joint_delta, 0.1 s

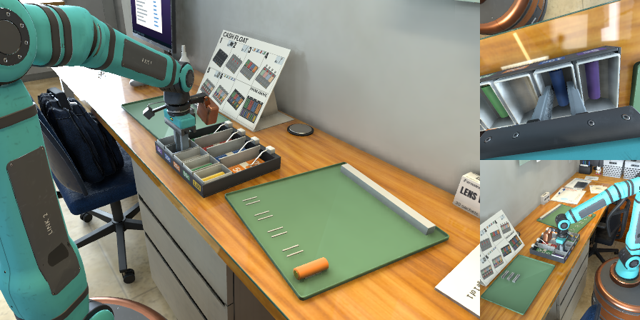R joints -47 -3 120 0 63 36, 415 384 35, 0 0 -100, -21 98 0, 25. Camera 198 -577 561, 34 80 -50, 92 -39 0

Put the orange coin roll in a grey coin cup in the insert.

R500494491500515500500
